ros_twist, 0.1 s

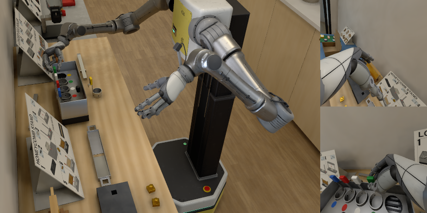R 696 -212 183, 2 76 -64, 100 -2 0, 18, tips 15 31 135, 26 64 136, 7 65 136, -11 46 61. L 428 478 495, 74 -36 -56, -41 -91 5, 104, tips 9 10 133, 25 -112 135, 6 -113 135, -11 -113 131. Base. Camera 694 1385 1267, -26 -72 -65, -95 29 6

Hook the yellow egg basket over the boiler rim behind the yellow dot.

right_twist: {linear: {x: 0.001, y: 0.000, z: 0.049}, angular: {x: 0.00, y: 0.00, z: 0.00}}
right_gripper: {position: 0.033}
right_thumb: {thumb_x: 0.000, thumb_y: 0.000, thumb_z: 0.000}
right_index: {index_x: 0.000, index_y: 0.000, index_z: 0.000}
right_middle: {middle_x: 0.000, middle_y: 0.000, middle_z: 0.000}
right_ring: {ring_x: 0.000, ring_y: -0.004, ring_z: 0.010}
left_twist: {linear: {x: 0.000, y: 0.000, z: 0.000}, angular: {x: 0.00, y: 0.00, z: 0.00}}
left_gripper: {position: 0.104}
left_thumb: {thumb_x: 0.000, thumb_y: 0.000, thumb_z: 0.000}
left_index: {index_x: 0.000, index_y: 0.000, index_z: 0.000}
left_middle: {middle_x: 0.000, middle_y: 0.000, middle_z: 0.000}
left_ring: {ring_x: 0.000, ring_y: 0.000, ring_z: 0.000}
cmd_vel: {linear: {x: 0.000, y: 0.000}, angular: {z: 0.00}}
